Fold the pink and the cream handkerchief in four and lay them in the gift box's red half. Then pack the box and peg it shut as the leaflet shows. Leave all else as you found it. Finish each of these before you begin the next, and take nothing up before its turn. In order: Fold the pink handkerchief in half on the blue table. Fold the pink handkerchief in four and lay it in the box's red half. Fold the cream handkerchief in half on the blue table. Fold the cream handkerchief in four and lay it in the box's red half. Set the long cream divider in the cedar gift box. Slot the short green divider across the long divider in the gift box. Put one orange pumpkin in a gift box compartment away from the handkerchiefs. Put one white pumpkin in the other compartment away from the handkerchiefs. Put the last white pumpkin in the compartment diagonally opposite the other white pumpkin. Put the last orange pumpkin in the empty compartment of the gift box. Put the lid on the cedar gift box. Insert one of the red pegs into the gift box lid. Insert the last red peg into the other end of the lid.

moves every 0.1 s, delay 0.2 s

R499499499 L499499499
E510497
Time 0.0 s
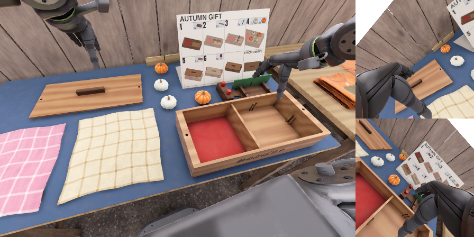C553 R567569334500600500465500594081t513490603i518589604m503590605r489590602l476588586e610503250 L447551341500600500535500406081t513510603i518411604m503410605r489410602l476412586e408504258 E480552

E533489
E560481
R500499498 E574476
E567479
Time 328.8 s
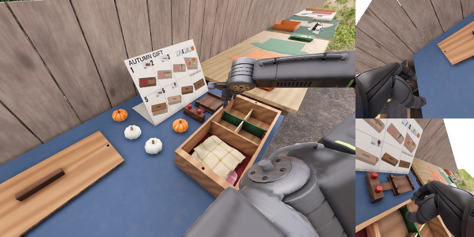C543 R543586368503600507515493599027t512519605i518560606m504559606r490560602l477562592e600527302 L374573201500600500589500455045t513489605i517433605m503432605r489432602l476430592e432548127 E460543

R462500498500484501500
R462500496501484501500
R463500494501484501500
R463500493501484501500
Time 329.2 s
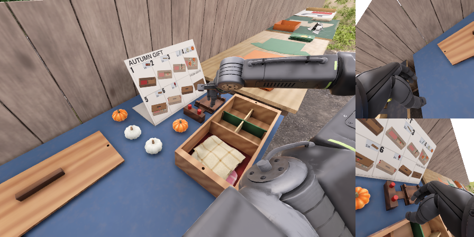C543 R528586368501600508492492599027t512519605i518560606m504559606r490560602l477562592e598533309 L374573201500600500589500455045t513489605i517433605m503432605r489432602l476430592e432548127 E460543

R464501492500484501500
R464503492500483501500
R465505492500484501500
R468511493501487501500
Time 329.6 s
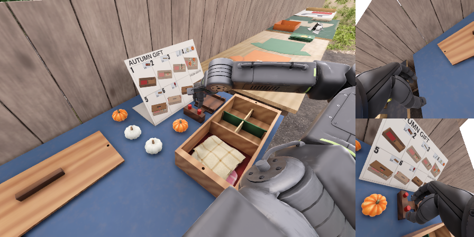C543 R517586366499600508476492597027t512519605i518560606m504559606r490560602l477562592e595543317 L374573201500600500589500455045t513489605i517433605m503432605r489432602l476430592e432548127 E460543

R473517493500490501500
R481523495500494501500
R488526497
R494526498
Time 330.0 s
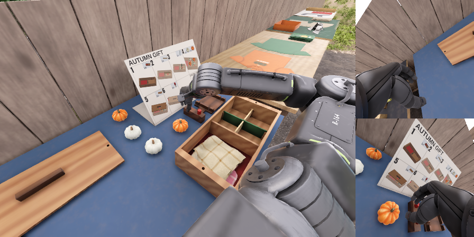C543 R506591364497600508461491592027t512519605i518560606m504559606r490560602l477562592e590555323 L374573201500600500589500455045t513489605i517433605m503432605r489432602l476430592e432548127 E460543

R497524499
R499520499
R500516499
R500511499
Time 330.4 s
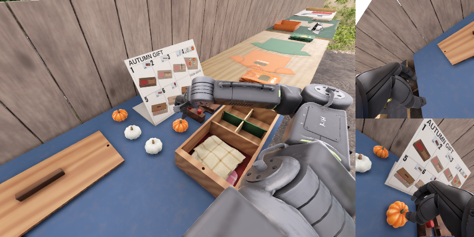C543 R503600363497600508460491591027t512519605i518560606m504559606r490560602l477562592e589558324 L374573201500600500589500455045t513489605i517433605m503432605r489432602l476430592e432548127 E460543

R500507499
R500504500
R501501500
hold
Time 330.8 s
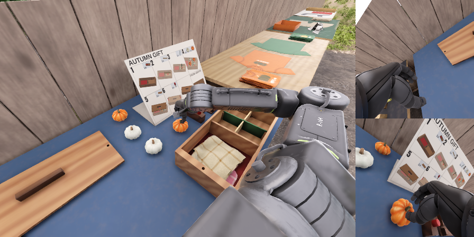C543 R503604363497600508460491591027t512519605i518560606m504559606r490560602l477562592e589559324 L374573201500600500589500455045t513489605i517433605m503432605r489432602l476430592e432548127 E460543

hold
hold
hold
hold
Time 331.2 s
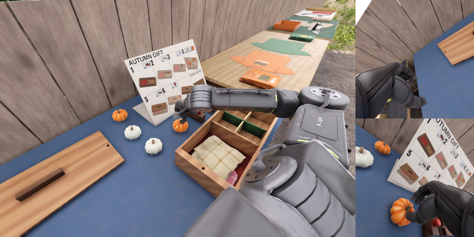C543 R503604363496600508460491591027t512519605i518560606m504559606r490560602l477562592e589559323 L374573201500600500589500455045t513489605i517433605m503432605r489432602l476430592e432548127 E460543

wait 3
R500500499
R500502498
R499504498
R499505499
R500506499
R501506499
R501505499
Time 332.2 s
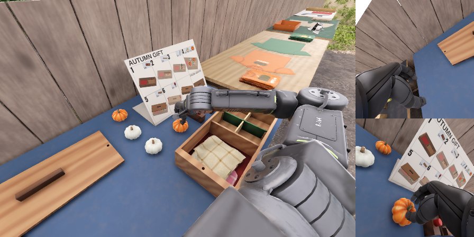C543 R503605363496600508460491591027t512519605i518560606m504559606r490560602l477562592e589560324 L374573201500600500589500455045t513489605i517433605m503432605r489432602l476430592e432548127 E460543

R500504499
R500503500
hold
hold
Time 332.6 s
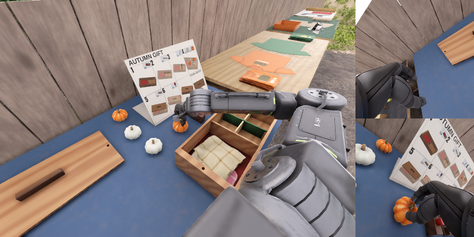C543 R503607363497600508460491591027t512519605i518560606m504559606r490560602l477562592e589561324 L374573201500600500589500455045t513489605i517433605m503432605r489432602l476430592e432548127 E460543

hold
Rt500502500i499499500m500499500r500498500l500498500
Rt501506499i499497499m500498499
Rt500503500i500497500m500497500r500497500l500499500
Rt500502500m500499500r500497500l500497500
Rt500505499i500497500m500498500
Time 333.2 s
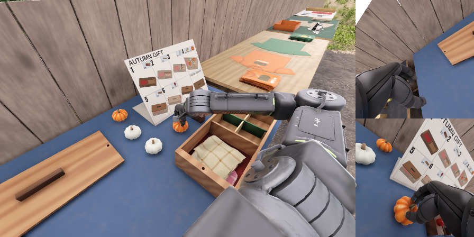C543 R503607363496600508460491591023t513522604i517558605m504558605r490558602l477560592e589561324 L374573201500600500589500455045t513489605i517433605m503432605r489432602l476430592e432548127 E460543

Rt500499500i500499500m500499500
Rt500504499i500497499m500498499r500497500l500496500
Rt500499501i500498500m500498500l500497500
Rt500501500i500499500m500499500
Rt500505499i500497500m500498500
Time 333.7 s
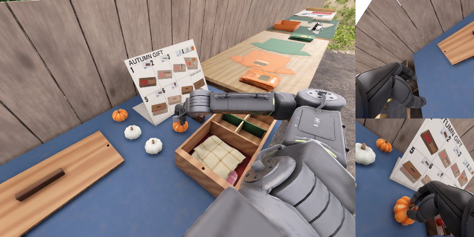C543 R503607363496600508460491591017t513525604i518554605m504555605r490553602l477555592e589561324 L374573201500600500589500455045t513489605i517433605m503432605r489432602l476430592e432548127 E460543

Rt500501500i500501500m499500500
Rt500504499i500498499m500499499
Rt500499501i500499500m500498500r500498500l500497500
Ri500499500m500499500
Rt500504499i500498500m500499500
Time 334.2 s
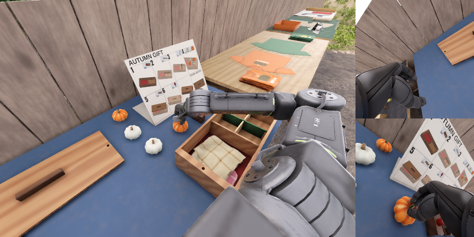C543 R503607363496600508460491591012t513528604i518552605m504553605r490553602l477554592e589561324 L374573201500600500589500455045t513489605i517433605m503432605r489432602l476430592e432548127 E460543

Rt500501500i500500501m500499500
Rt500502499i500501500m500499500
Rt500505499i500498500m500499500
Rt500501501i500496500m500496501r500497500l500498500
Rt500500501i500498500m499500500
Rt500504499i500496499m500498499
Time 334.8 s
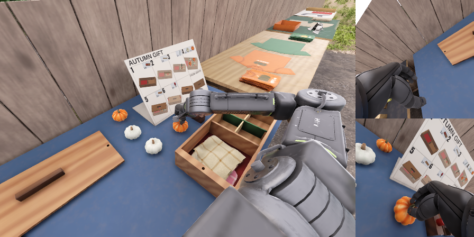C543 R503607363496600508460491591007t513532603i518551605m504552605r490551602l477552592e589561324 L374573201500600500589500455045t513489605i517433605m503432605r489432602l476430592e432548127 E460543

Rt500500499i500499500m500499500
Rt500504499i500497500m500497500r500495500l500495500
Rt501507498i500496499m500497500
Rt500504499i500497499m500498499
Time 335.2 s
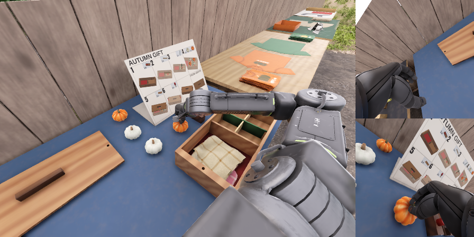C543 R503607363496600508460491591003t513533603i518548605m503549605r490548602l477549592e589561324 L374573201500600500589500455045t513489605i517433605m503432605r489432602l476430592e432548127 E460543

Ri500499499
Rt500502499m500498499
Rt500504498i499499499
hold
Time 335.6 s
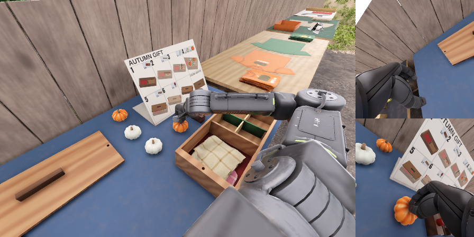C543 R503607363496600508460491591000t513535603i518546604m503549605r490544602l477545592e589561324 L374573201500600500589500455045t513489605i517433605m503432605r489432602l476430592e432548127 E460543

Rt500504499i500498500
Rm501497499
hold
Rt500505499i500497499l500499500
